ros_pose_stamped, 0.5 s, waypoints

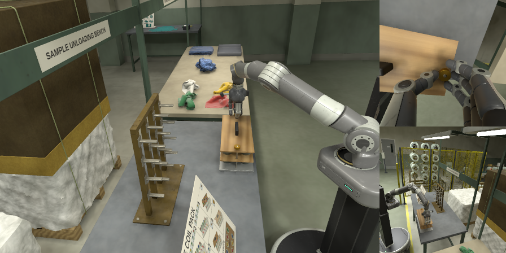R 241 -670 155, -2 -8 -100, -29 -95 9, 27, tips 0 -21 175, 30 15 177, 0 29 180, -30 14 177. Base. Camera 895 624 902, -23 -84 -50, -95 29 -5
pose: {position: {x: 0.2414, y: -0.6702, z: 0.1551}, orientation: {x: 0.988, y: -0.149, z: -0.006, w: 0.044}}
gripper: {position: 0.0269}
thumb: {thumb_x: 0.0000, thumb_y: -0.0212, thumb_z: 0.1751}
index: {index_x: 0.0303, index_y: 0.0150, index_z: 0.1771}
middle: {middle_x: 0.0000, middle_y: 0.0289, middle_z: 0.1795}
ring: {ring_x: -0.0303, ring_y: 0.0141, ring_z: 0.1772}
base: {forward: 0.0000, left: 0.0000, turn_left: 0.000}

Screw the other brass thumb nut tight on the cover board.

pose: {position: {x: 0.2457, y: -0.6745, z: 0.1544}, orientation: {x: 0.776, y: -0.630, z: -0.027, w: 0.035}}
gripper: {position: 0.0102}
thumb: {thumb_x: 0.0000, thumb_y: -0.0002, thumb_z: 0.1661}
index: {index_x: 0.0303, index_y: 0.0069, index_z: 0.1741}
middle: {middle_x: 0.0000, middle_y: 0.0054, middle_z: 0.1729}
ring: {ring_x: -0.0303, ring_y: 0.0063, ring_z: 0.1742}
base: {forward: -0.0002, left: 0.0000, turn_left: 0.001}
